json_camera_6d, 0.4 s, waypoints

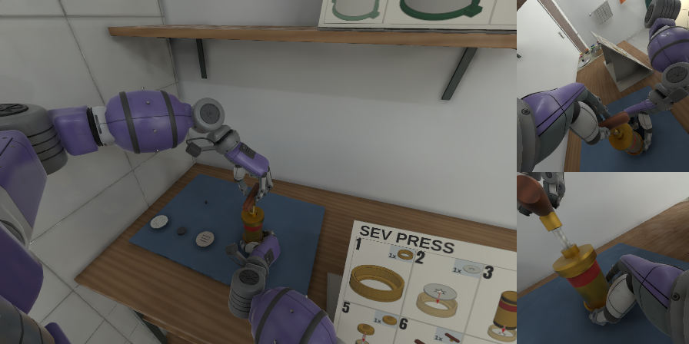R -12 201 645, -39 2 92, 88 -29 38, 39, tips 15 11 124, 15 84 125, 7 45 62, -10 43 55. L -14 57 547, 0 80 60, -98 -11 16, 14, tips 12 -31 124, 25 -59 125, 5 -61 126, -10 -43 55. Base. Camera 572, 0 -80 -59
{"right": {"position": [-0.012, 0.201, 0.645], "rotation": [-0.271, -0.958, -0.099, 0.879, -0.288, 0.379], "gripper": 0.039, "thumb": [0.015, 0.011, 0.124], "index": [0.015, 0.084, 0.125], "middle": [0.007, 0.045, 0.062], "ring": [-0.010, 0.043, 0.055]}, "left": {"position": [-0.014, 0.057, 0.547], "rotation": [-0.194, 0.586, -0.786, -0.981, -0.113, 0.157], "gripper": 0.014, "thumb": [0.012, -0.031, 0.124], "index": [0.025, -0.059, 0.125], "middle": [0.005, -0.061, 0.126], "ring": [-0.010, -0.043, 0.055]}, "base": [0.000, 0.000, 0.000]}

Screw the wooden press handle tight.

{"right": {"position": [-0.012, 0.202, 0.645], "rotation": [-0.275, -0.956, -0.101, 0.875, -0.293, 0.385], "gripper": 0.041, "thumb": [0.015, 0.010, 0.124], "index": [0.015, 0.086, 0.125], "middle": [0.007, 0.044, 0.063], "ring": [-0.010, 0.043, 0.055]}, "left": {"position": [-0.016, 0.065, 0.554], "rotation": [-0.194, 0.579, -0.792, -0.981, -0.118, 0.154], "gripper": 0.017, "thumb": [0.012, -0.029, 0.124], "index": [0.025, -0.061, 0.125], "middle": [0.006, -0.063, 0.126], "ring": [-0.010, -0.043, 0.056]}, "base": [0.000, 0.000, 0.000]}
